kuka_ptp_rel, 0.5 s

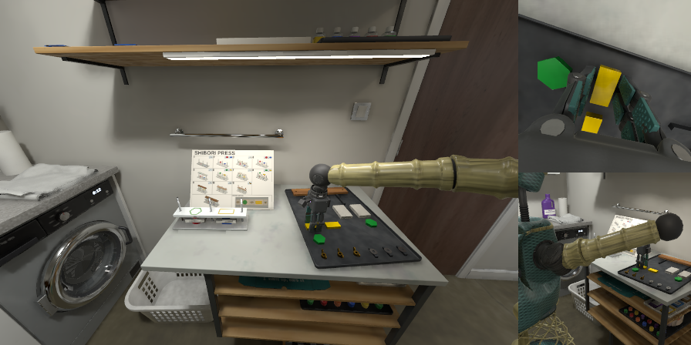R joints 132 58 44 114 -74 -74 -40, 665 -348 26, 1 0 -100, 100 -9 1, 40. Torso joints 457. Base. Camera 141 -18 538, 89 -16 -43, -18 -98 0

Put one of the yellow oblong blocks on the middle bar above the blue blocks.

PTP_REL {A1 0.04, A2 0.04, A3 0.00, A4 0.07, A5 0.02, A6 0.03, A7 0.03}
GRIP(23.9)
